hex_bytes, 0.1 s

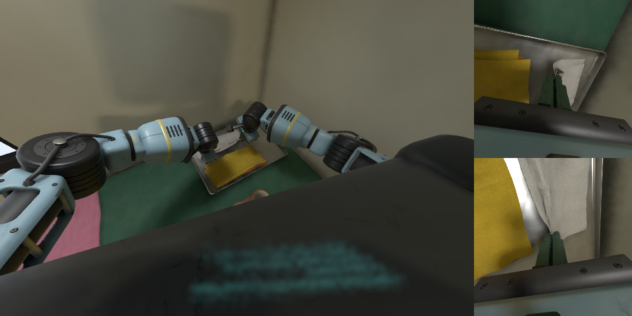R 25 563 521, -19 93 32, -49 -38 79, 2. L -142 563 419, -19 92 33, -48 -38 79, 2. Base. Camera 608, 0 81 58, 100 0 0

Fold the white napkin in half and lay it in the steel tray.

7FA7CD81B800800800F797FC7CE821800800800F79800800800
